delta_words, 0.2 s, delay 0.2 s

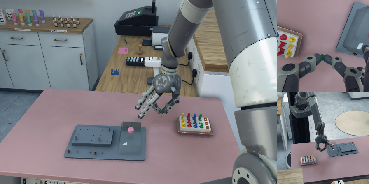R 109 577 754, -7 100 -1, -98 -8 -20, 2, tips 0 -15 176, 30 99 175, 0 11 178, -30 99 175. Base. Camera 697, 1 55 84, 100 -1 0

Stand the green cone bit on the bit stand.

R right 97 down 1 away 8 ccw 11 close 2t500507497i500501500m500489495r500500500
